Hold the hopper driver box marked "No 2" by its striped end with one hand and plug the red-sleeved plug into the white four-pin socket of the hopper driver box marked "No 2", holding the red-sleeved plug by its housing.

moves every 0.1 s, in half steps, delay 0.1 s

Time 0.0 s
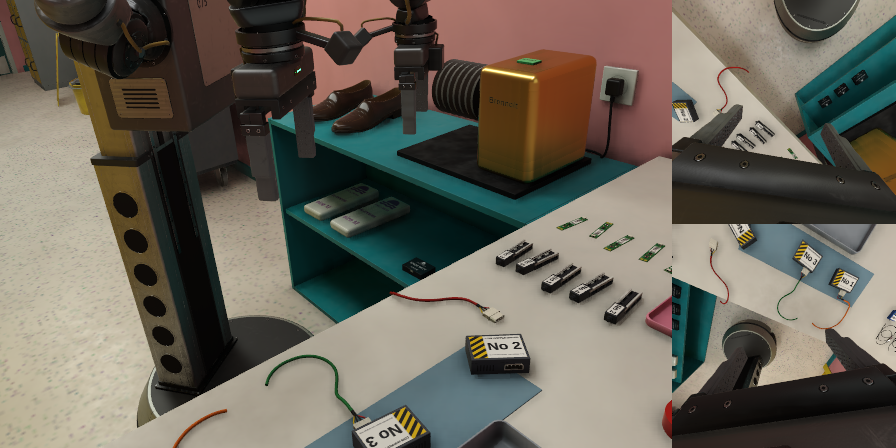C528 R483563398500600500472500404110e423472403 L528578482500600500528500596110e507487542

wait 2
R497498496
R496496490502500498500
R493492483501502494500
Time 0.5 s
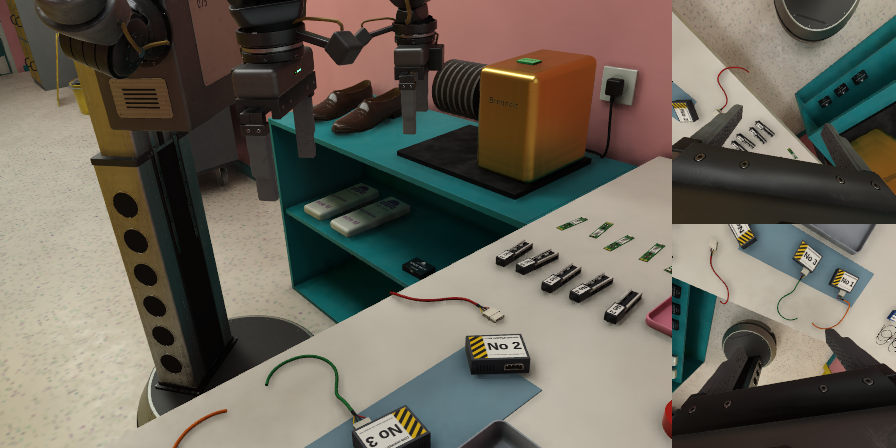C528 R483563398500600500472500404110e423472403 L528578482500600500528500596110e507487542

R490490475501502492500
R486488468503502491500
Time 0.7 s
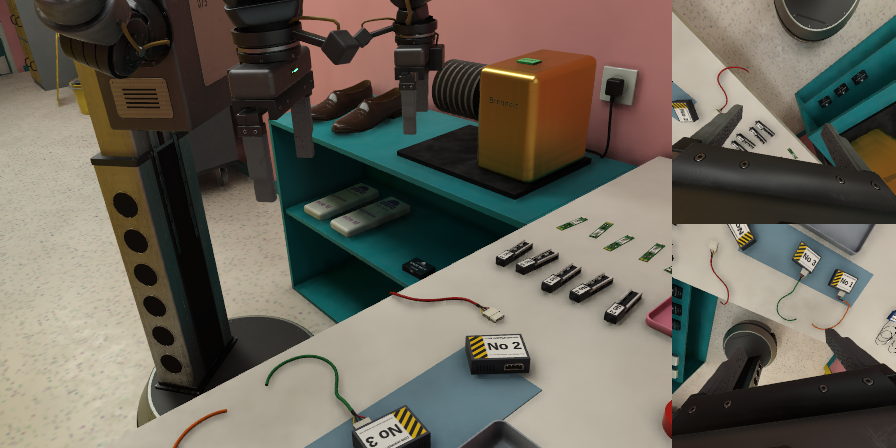C528 R482562396502600501471501404110e419473401 L528578482500600500528500596110e507487542

R483486462502502489500
R481486459504500487500 L500500502
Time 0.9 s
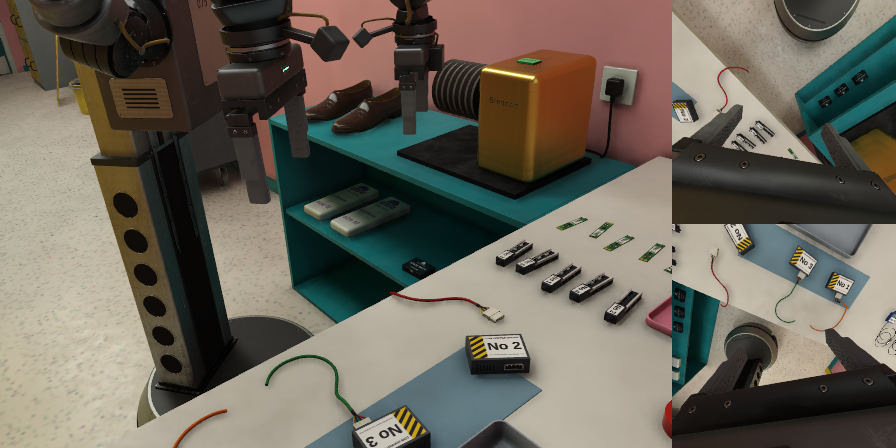C528 R481561393505600501471503404110e417473401 L528578482500600500529500596110e507487542

R476488453504500485500
R471490450506500485500
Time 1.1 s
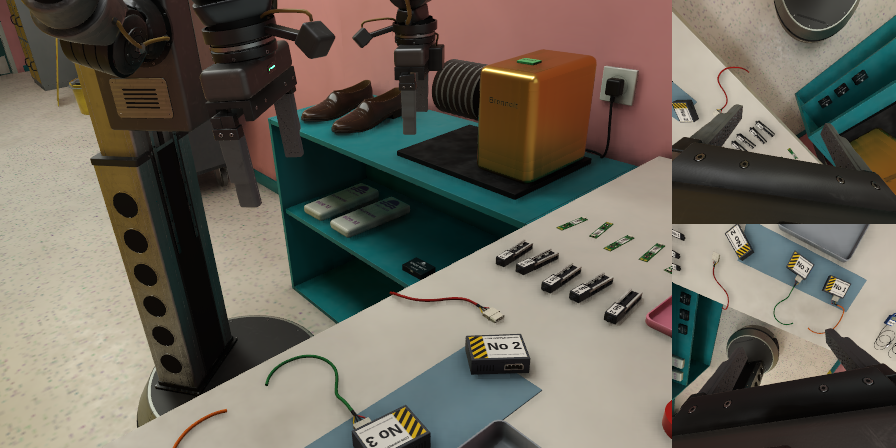C528 R479559389509600502471505405110e412475399 L528578482500600500529500596110e507487542

R469494448505500483500
R469500448507500481500e432538481
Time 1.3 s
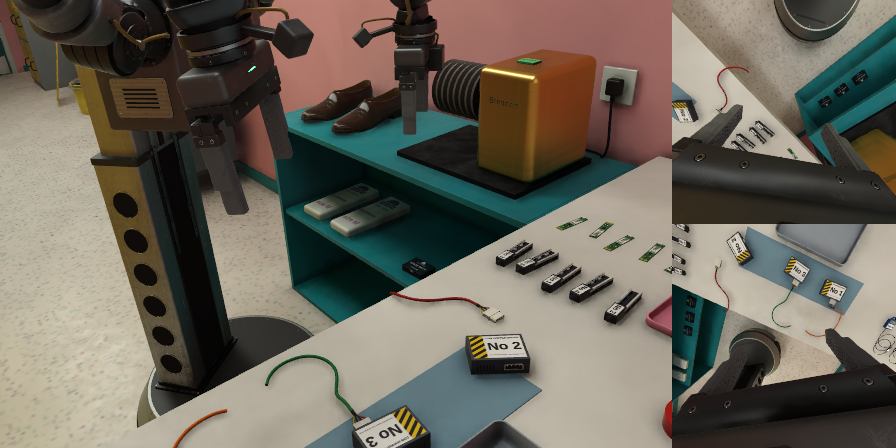C528 R477558384514599504471508405110e406478397 L528578482500600500529500596110e507487542

R467508449506498479500
R470514452506496479500
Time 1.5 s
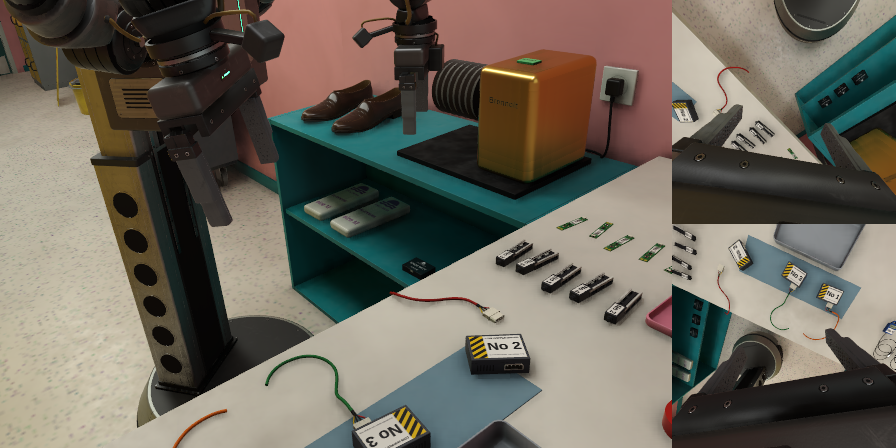C528 R473558379521598507472513405110e399481395 L528578482500600500529500596110e507487542

R472522456508494478500
R479530461508492476500
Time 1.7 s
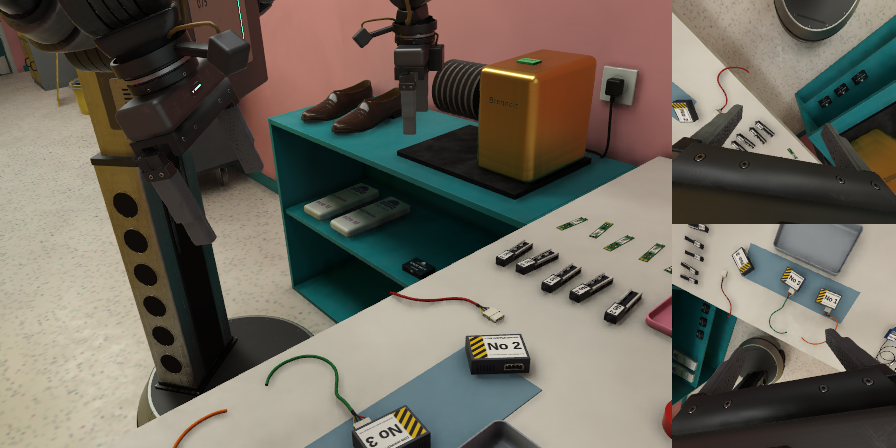C528 R470560373530595510475518405110e390490392 L528578482500600500529500596110e507487542

R486540466510488474500e453588474
R496546474508486474500e463596474
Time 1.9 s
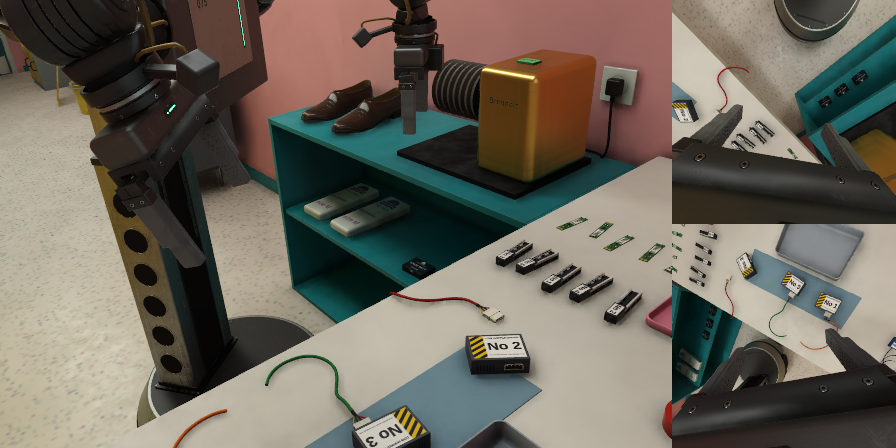C528 R468562370535593513478522405110e387493391 L528578482500600500528500596110e507487542

R508554485508482474500e479604473
R523558494508478474500e494602475
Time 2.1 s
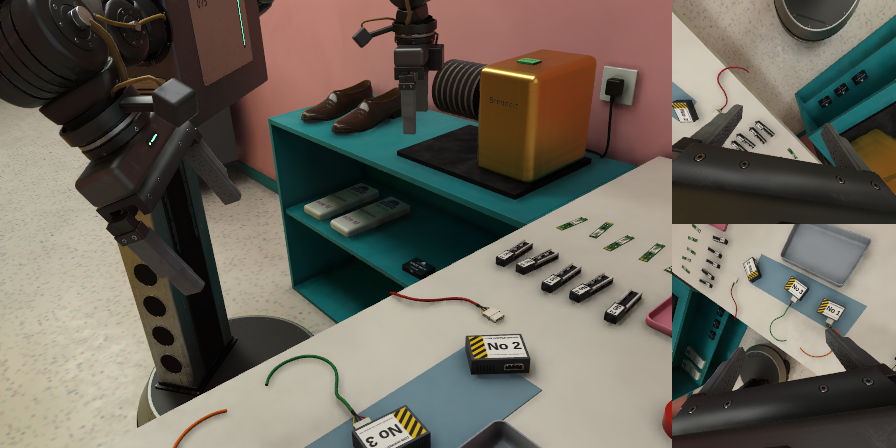C528 R467567367543589518485527405110e383503388 L528578482500600500528500596110e507487542

R539560503507474472500e510602476
R555558513505472471500e523598478
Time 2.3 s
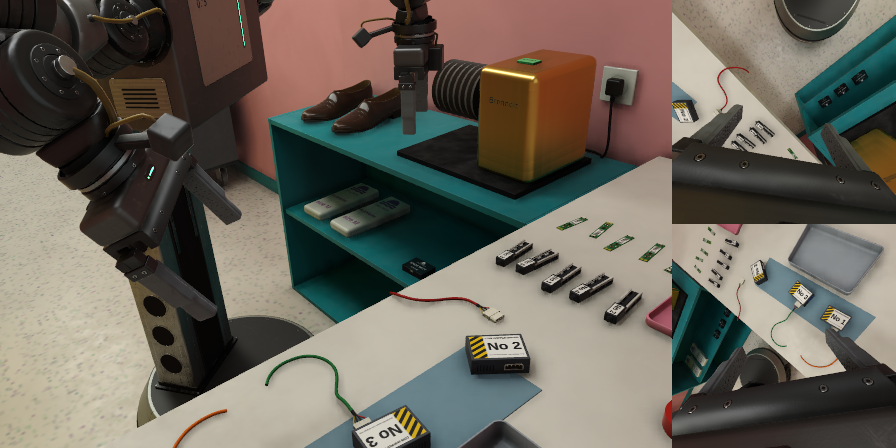C528 R469572366549584524495530405110e382513386 L528578482500600500529500596110e507487542

R569554525501470471500e539592481
R585546536499466472500e556588484
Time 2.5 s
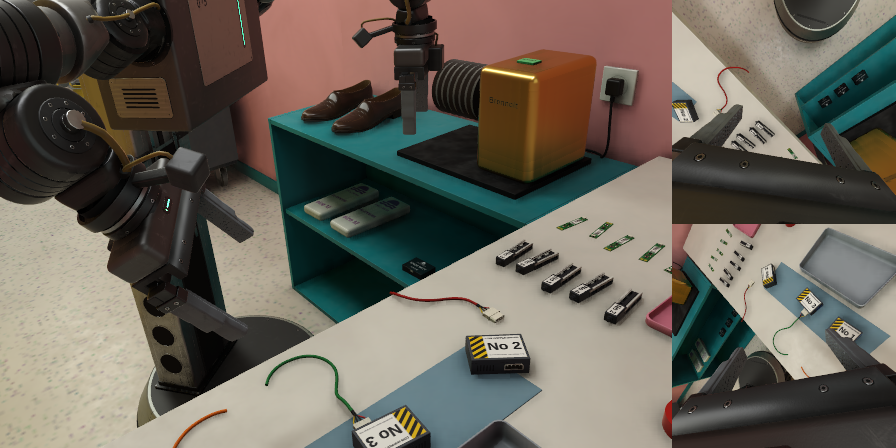C528 R474578367555578530507532406110e385523383 L528578482500600500529500596110e507487542

R597536544497462472500e577576487
R610524552493460471500e590564491
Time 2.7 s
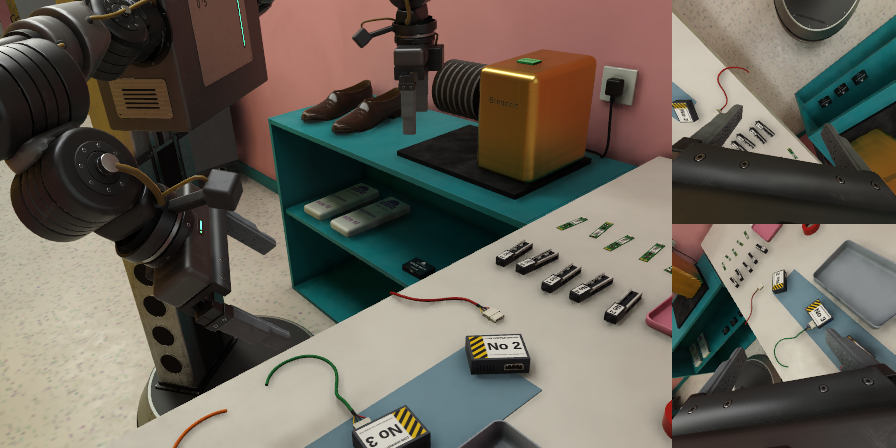C528 R481583370558573537520531407110e390531382 L528578482500600500528500596110e507487542

R616512561489458469500e596550494
R619500567485456470500e604532501
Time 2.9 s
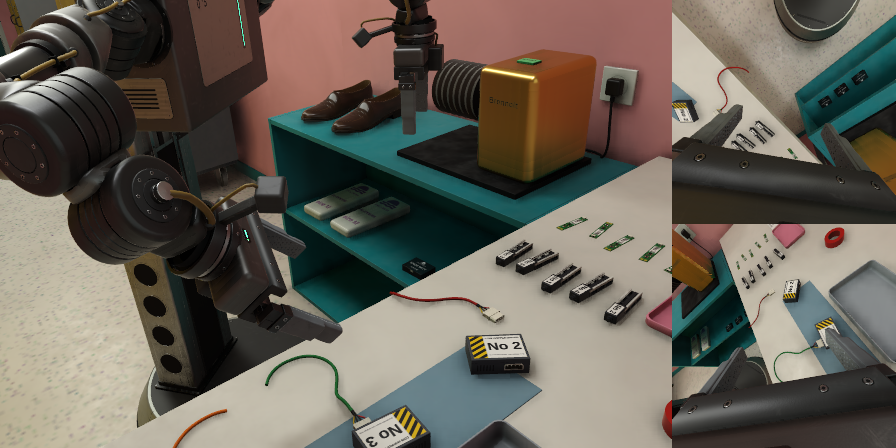C528 R492586375559567544536527411110e399538381 L528578482500600500529500596110e507487542

R622486573483454470500e614516505
R621476577479454471500e619500508
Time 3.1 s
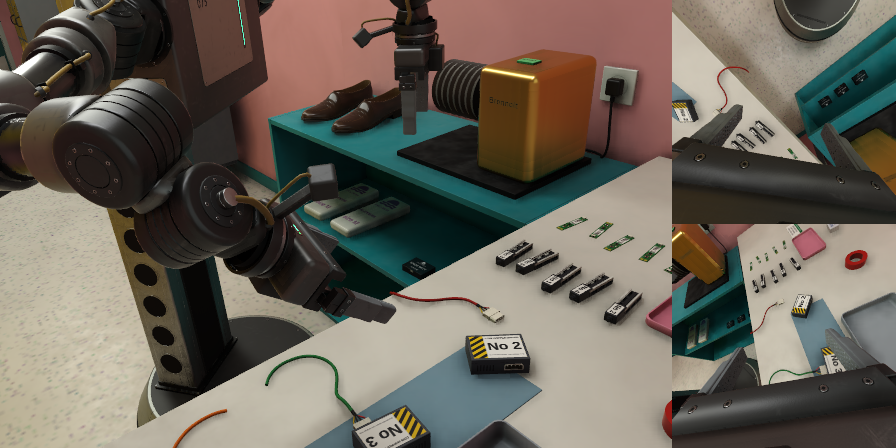C528 R503586382559564550551518416110e409542380 L528578482500600500528500596110e507487542

R616476584476454476500e620486516
R609482589471452483500e628470525
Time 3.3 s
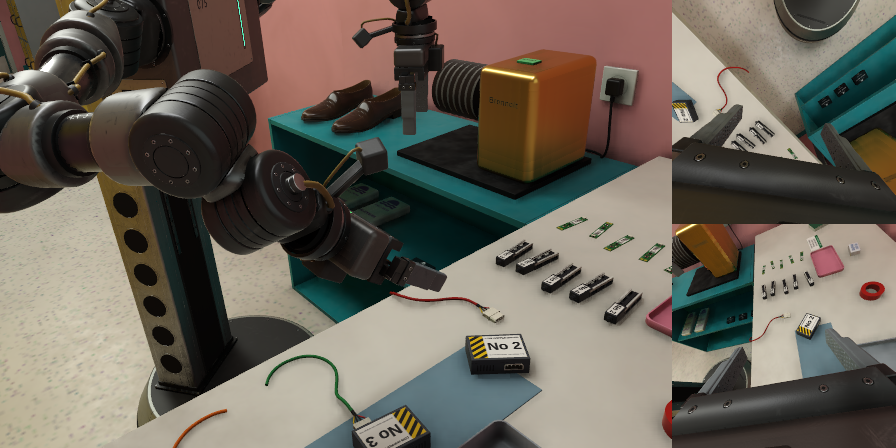C528 R515584389557561555565507425110e421542381 L528578482500600500528500596110e507488542

R592500590468452491500e627460533
R570520579468456501500e619456541
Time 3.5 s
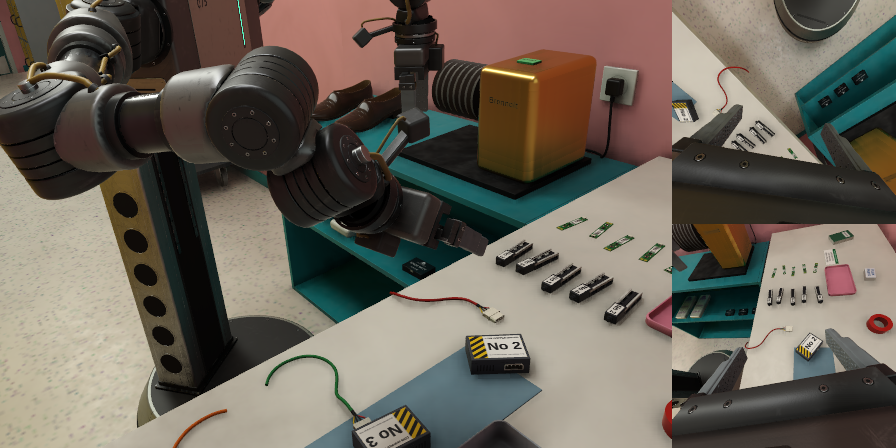C528 R526583397552563558577496436110e433540383 L528578482500600500528500596110e507487542

R548538565467464510500e600456542
R528546548468470516500e591460543
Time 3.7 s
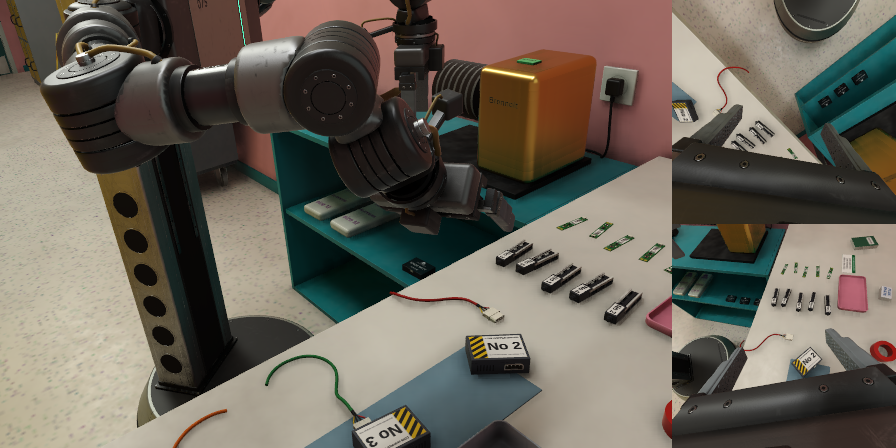C528 R534584406543569558586489450110e445535387 L528578482500600500528500596110e507487542

R516546532467472518500e580456543
R507540517467476518500e571458545
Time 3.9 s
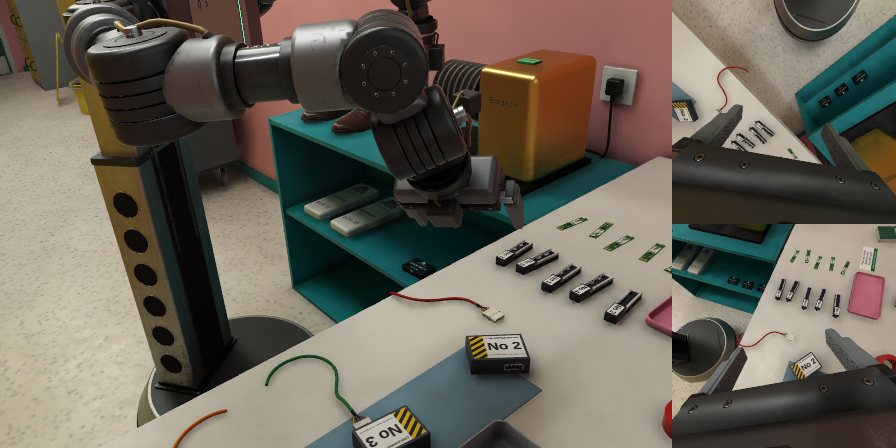C528 R537589411533577555591488461110e454531391 L528578482500600500528500596110e507487542

R505530503464478516500e563456546
R503520493466480516500e558458545
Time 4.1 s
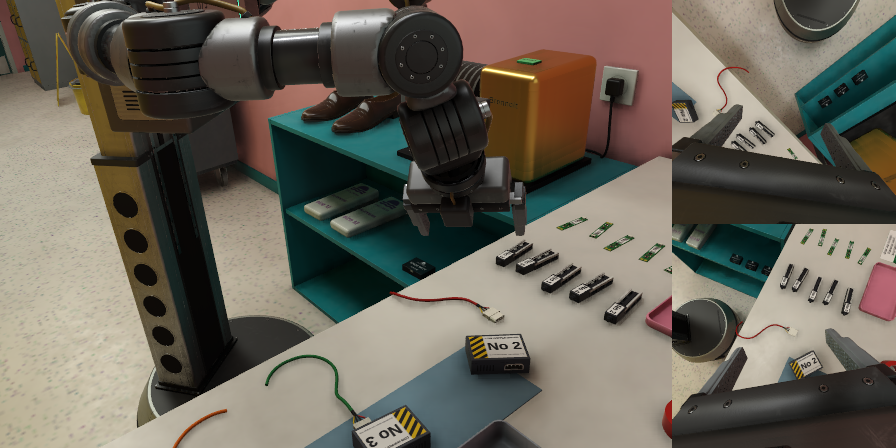C528 R538593413524584548595490470110e461527396 L528578482500600500529500596110e506488542

R499514484466482514500e553462548
R500502478467484512500e544462543
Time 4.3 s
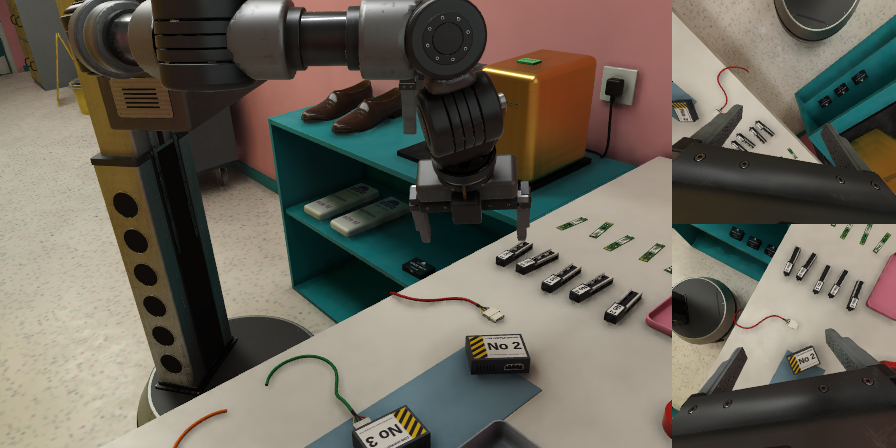C528 R538596412514592537598493480110e470521403 L528578482500600500529500596110e507487542

R502492473467486512500e538460542
R501486471469488509500e533464539
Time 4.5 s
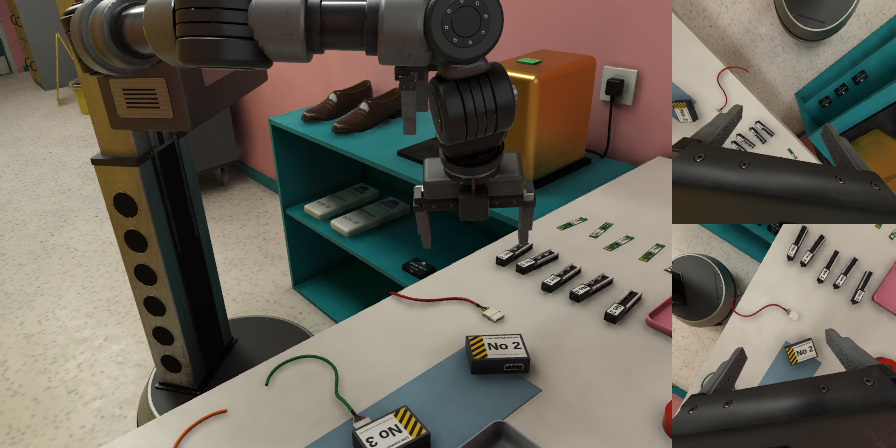C528 R538596410510595530599494485110e472520405 L528578482500600500528500596110e507487542

R501482471473490509500e526466536
R502480473475492506500 L500498500
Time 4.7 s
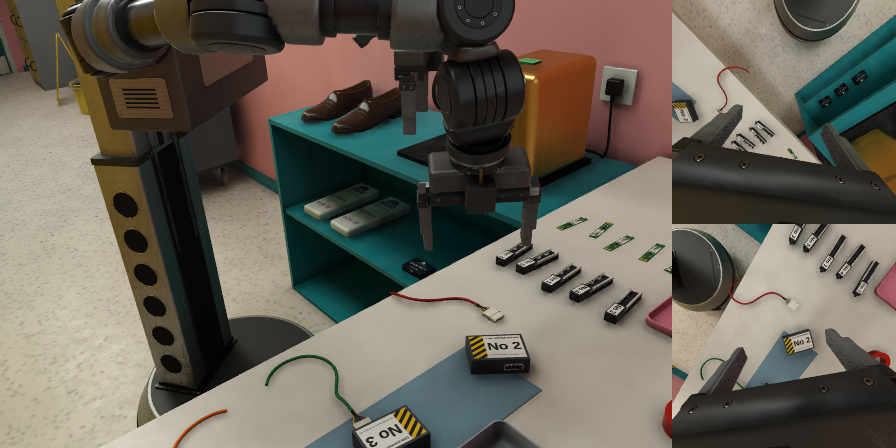C528 R539595407506598520599496489110e475516408 L528578482500600500529500596110e507487542

R502480475479494506500
R502482477483494505500
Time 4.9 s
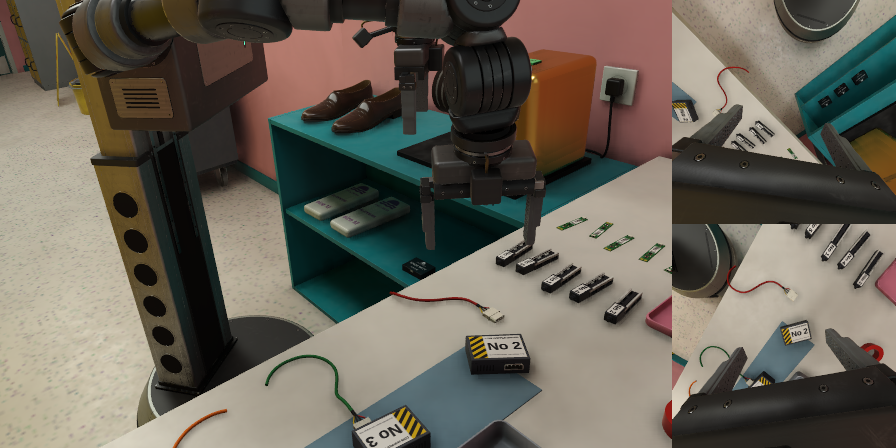C528 R539593405503599512600498493110e477513412 L528578482500600500528500596110e507487542

R503484481487496504500
R502486486488496502500
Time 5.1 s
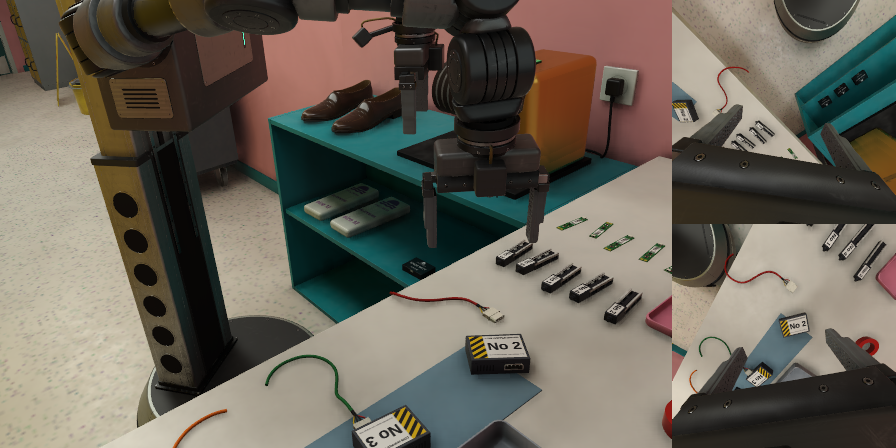C528 R539591402501600506600499495110e479511414 L528578482500600500528500596110e507487542

R501490492492498501500
hold
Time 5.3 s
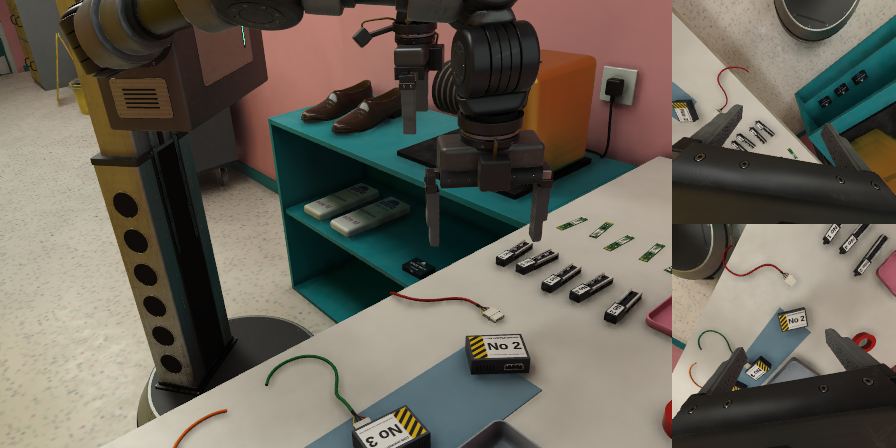C528 R539590401500600502600500496110e480510416 L528578482500600500528500596110e507487542

hold
hold
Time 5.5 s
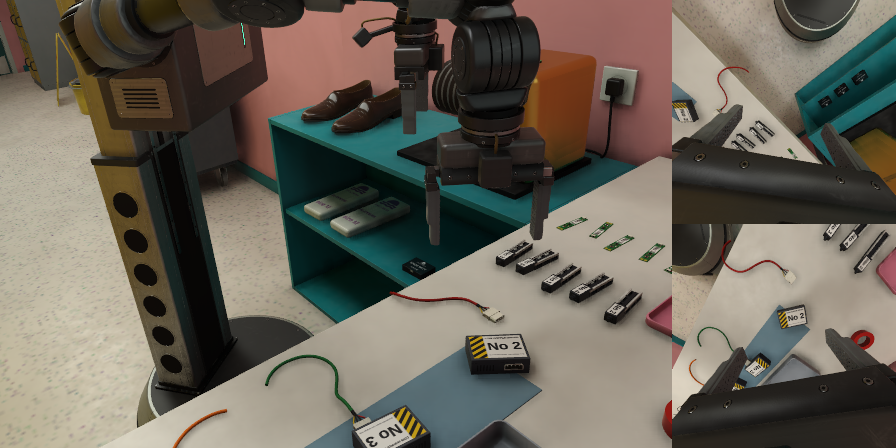C528 R539589400500600501600500496110e480510416 L528578482500600500529500596110e507487542

R502506500500500500486
R504516497
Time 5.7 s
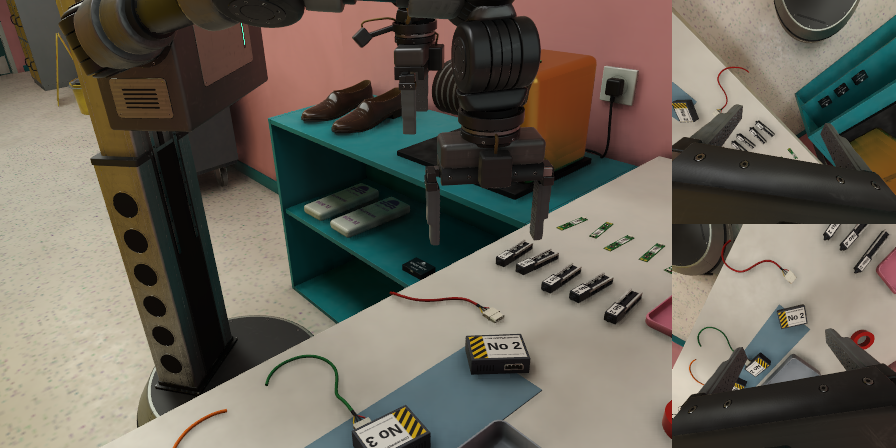C528 R539589400500600501600500496110e480510416 L528578482500600500529500596110e507487542

R509540494
R513562492
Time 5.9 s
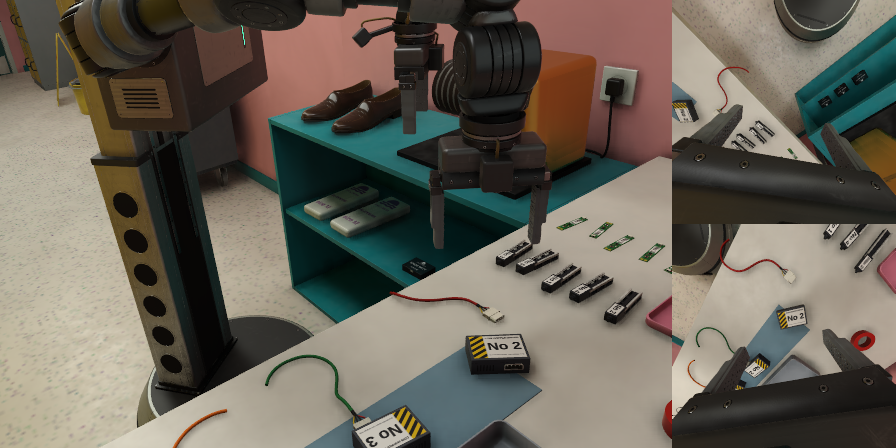C528 R540591400500600501600500496096e481511416 L528578482500600500529500596110e507487542

R517580491
R517586491498500500500
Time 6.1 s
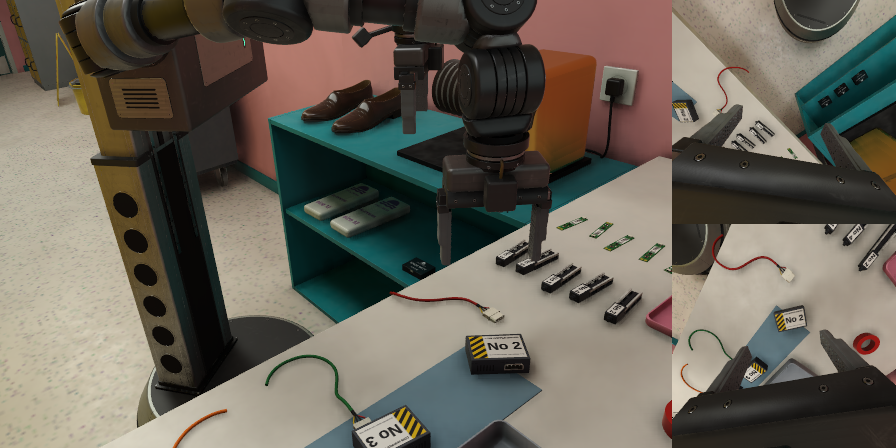C528 R541598399500600501600500496096e483515417 L528578482500600500528500596110e507487542

R515590493
R513586496
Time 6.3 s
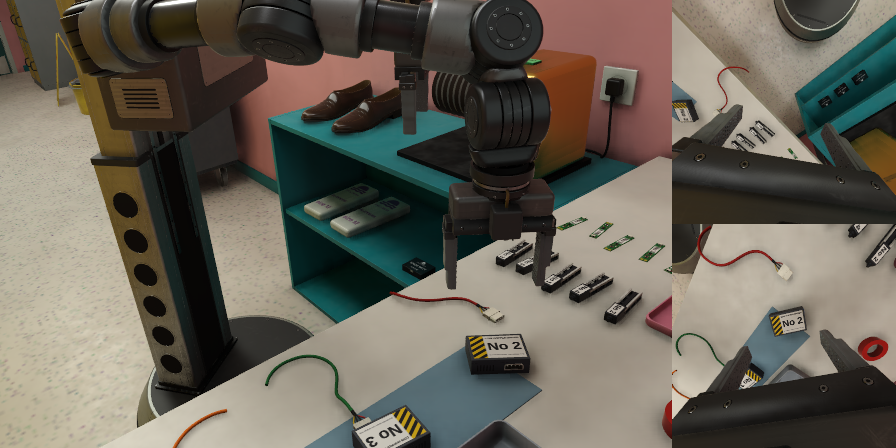C528 R543609398499600500600501496096e487525421 L528578482500600500528500596110e507487542

R507574495
R506558497500500498500
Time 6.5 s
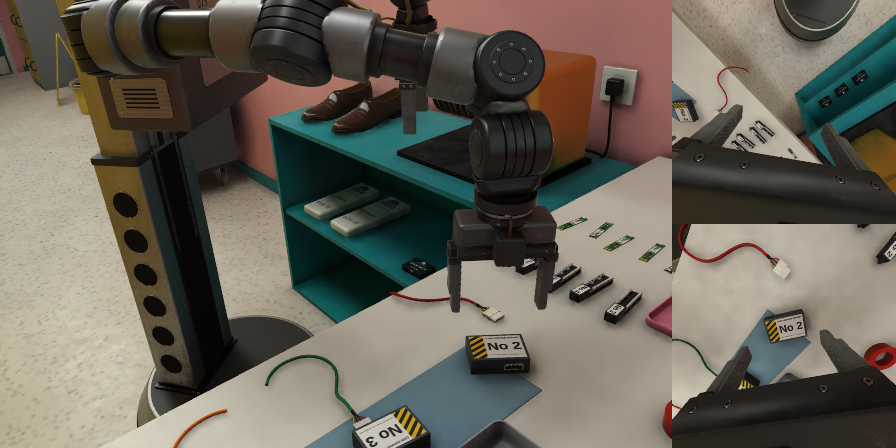C528 R544615398499600500600501496096e488528422 L528578482500600500528500596110e507487542

R502540498e498522500
R502524500
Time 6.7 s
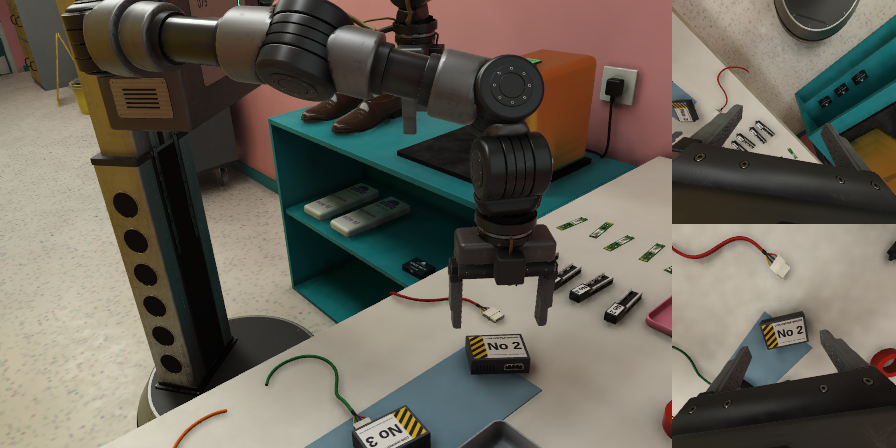C528 R544620397500600500600500496096e489533424 L528578482500600500529500596110e507487542

R500510500
hold
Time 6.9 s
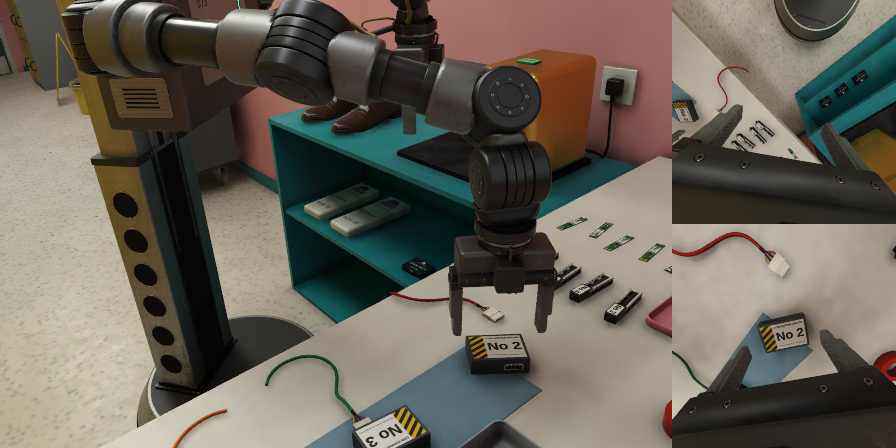C528 R544622397500600500600500496096e489534424 L528578482500600500529500596110e507487542

hold
R500500500
hold
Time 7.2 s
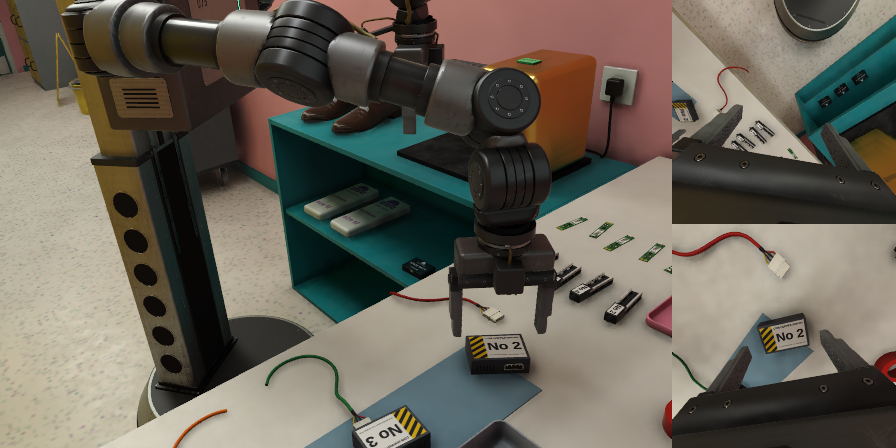C528 R544623397500600500600500496096e489535424 L528578482500600500529500596110e507487542

hold
R500504500500500500491
R500512500
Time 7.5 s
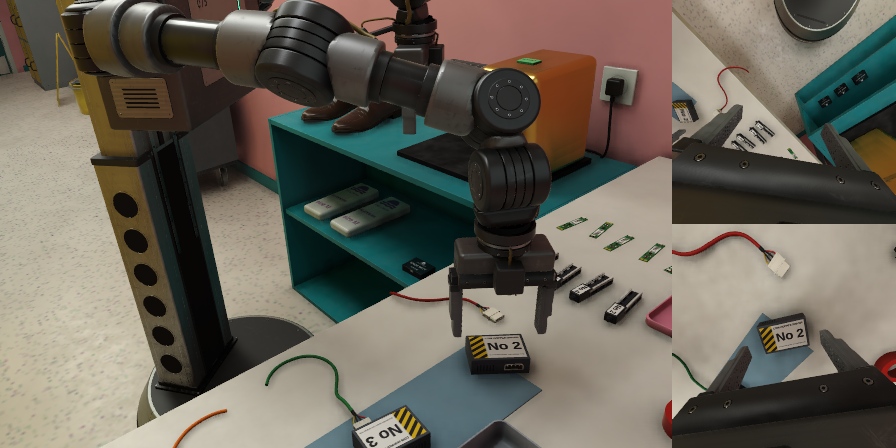C528 R544623397500600500600500496096e489535424 L528578482500600500528500596110e507487542

R500526500
R500536500
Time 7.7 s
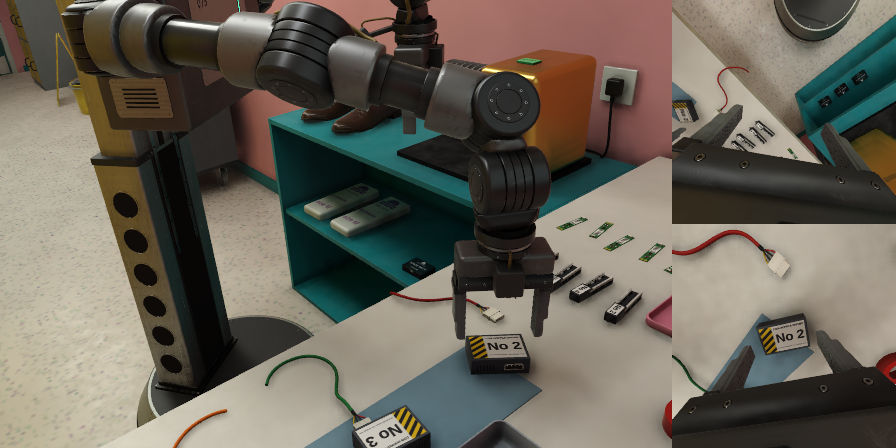C528 R544624397500600500600500496087e489536424 L528578482500600500528500596110e507487542

R500542500
R500540500
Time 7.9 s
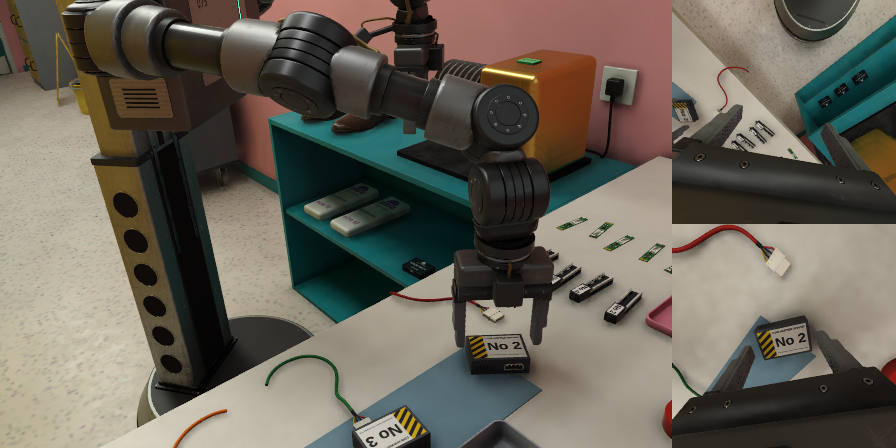C528 R544628397500600500600500496087e490538425 L528578482500600500528500596110e507487542

R500530500
R502520500
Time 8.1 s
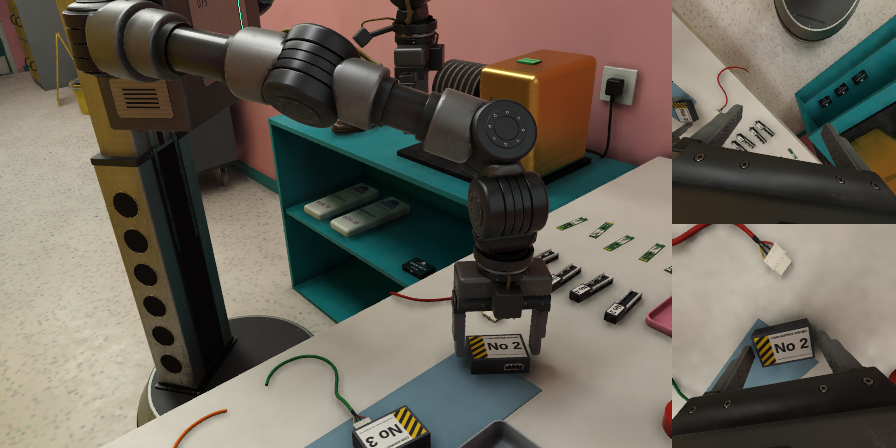C528 R544632397500600500600500496087e490542426 L528578482500600500529500596110e507487542

R500510500
R500504500
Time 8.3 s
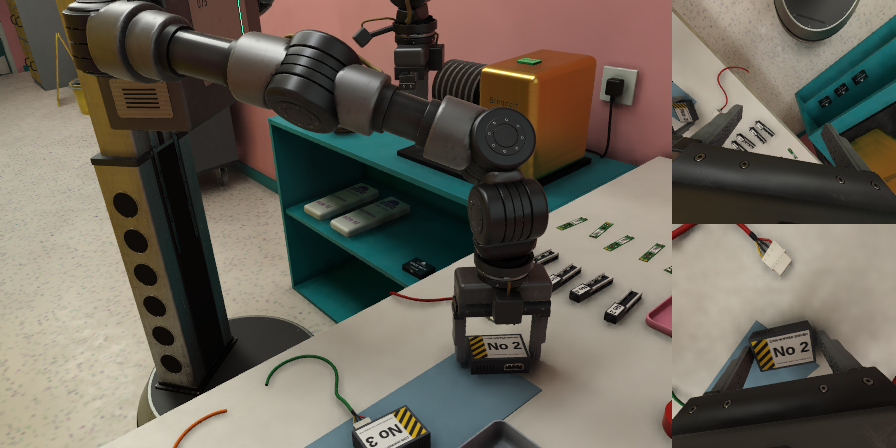C528 R544634397500600500600500496087e490544428 L528578482500600500528500596110e507487542

hold
hold
hold
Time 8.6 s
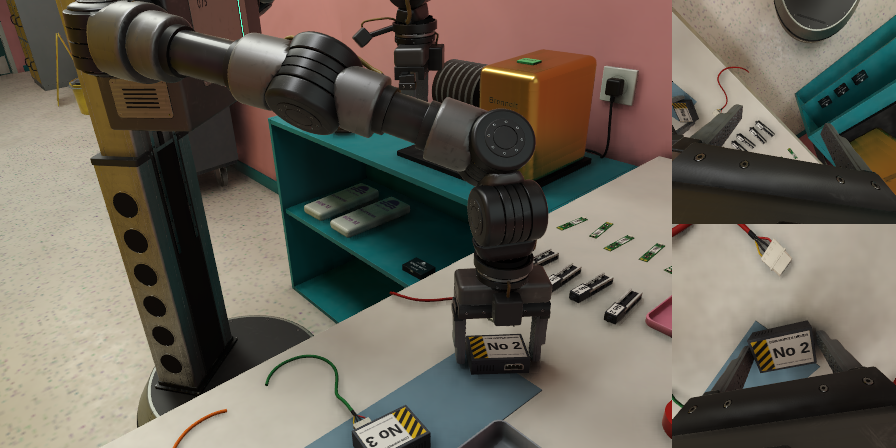C528 R544634397500600500600500496087e490545428 L528578482500600500529500596110e507487542

R500500500500500500460
R500500500500500500460
R500500500500500500460
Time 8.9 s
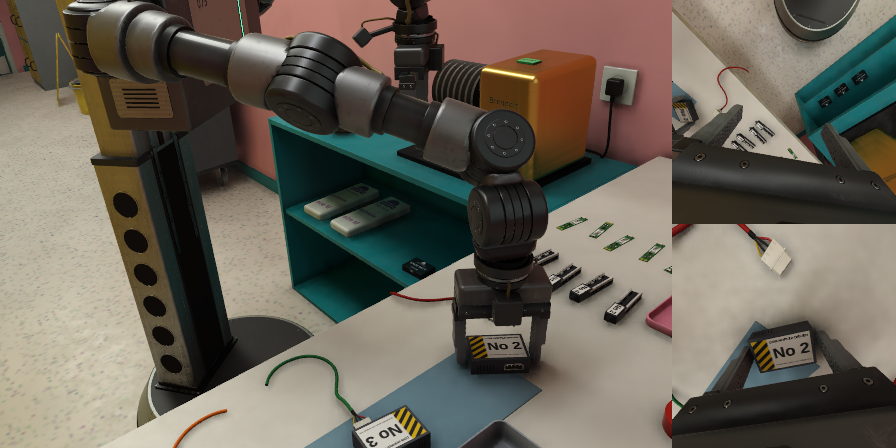C528 R544634397500600500600500496084e490545428 L528578482500600500529500596110e507487542

R500500502500500500490
R500500502500500500490
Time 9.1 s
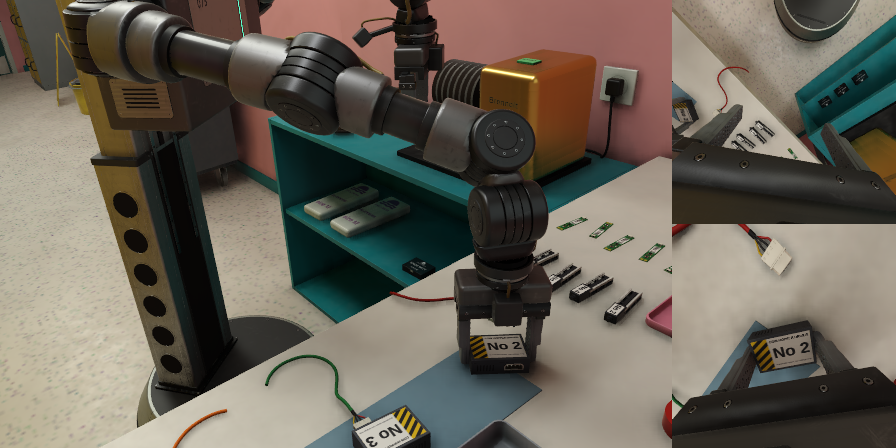C528 R544634397500600500600500496075e491545428 L528578482500600500529500596110e507487542

R500500502500500500490
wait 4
R498496500 L500502500498494498462
R498492500 L502506498496486499500
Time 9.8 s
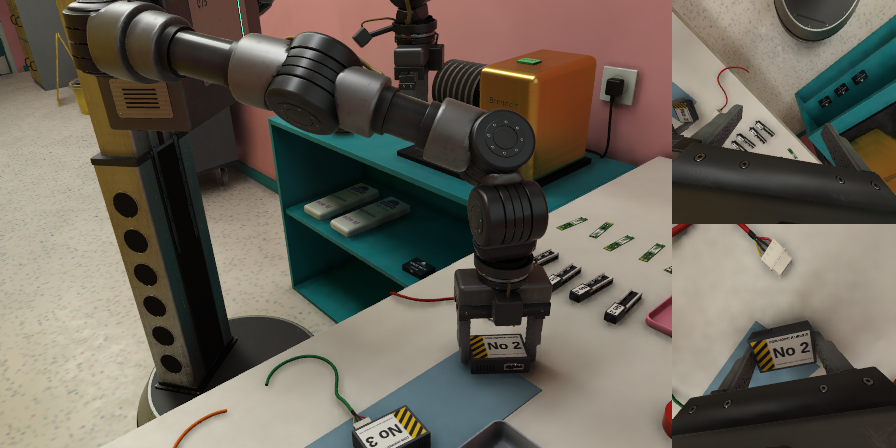C528 R544634397500600500600500496075e491545428 L528578482500600500528500596110e507487542

R498482500 L503516493491466495500
R496474503 L504528487485444492500
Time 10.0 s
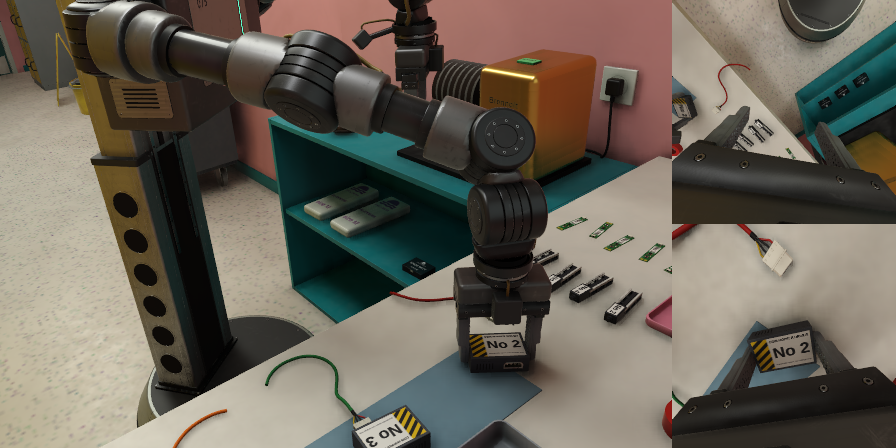C528 R544633397500600500600500496075e490544427 L529578482501600498522502597084e507488542

R496468511500504500500 L505540483476422492500
R496468523500510500500 L506544479468406493500
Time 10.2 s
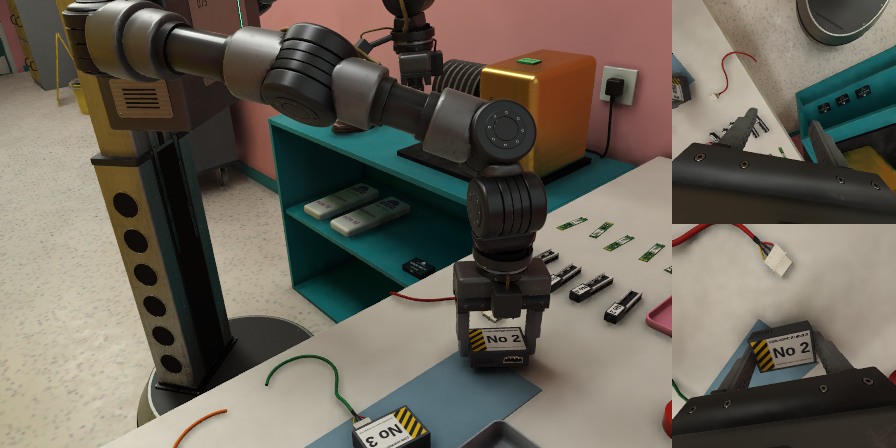C528 R544631398500600500600500496075e490542426 L529582480505600493501507600072e510490544

R500472545500524500500 L508548478461398497500
R503480566500536500500 L508548478458398501500
